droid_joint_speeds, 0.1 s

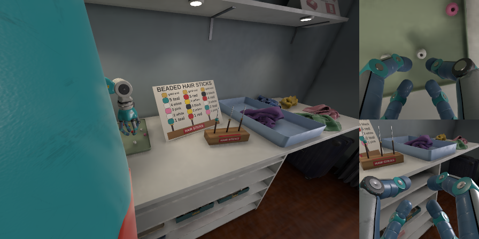R joints 4 29 -72 109 -86 -42 -124, 320 -29 147, 85 53 0, 38 -61 -70, 30, tips 0 -22 123, 22 0 123, 0 21 123, -22 0 123. L joints -34 64 11 99 -114 71 11, 183 619 79, 0 1 -100, 95 30 1, 26, tips 0 19 123, 20 0 124, 0 -20 124, -20 0 123. Torso joints 564. Base. Head 58 28. Camera 124 78 406, 47 75 -47, 85 -53 0

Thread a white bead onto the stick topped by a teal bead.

[0.00, 0.00, 0.00, -0.01, 0.00, 0.00, 0.00, 0.77, 0.000, 0.000, 0.000, 0.000, 0.000, 0.000, 0.000, 0.000, 0.000, 0.000, 0.000, 0.000, 0.03, -0.01, -0.04, -0.02, -0.02, -0.01, 0.00, 0.79, 0.000, 0.000, 0.000, 0.000, 0.000, 0.000, 0.000, 0.000, 0.000, 0.000, 0.000, 0.000, 0.001, 0.000, 0.000, 0.00, 0.00, 0.00]
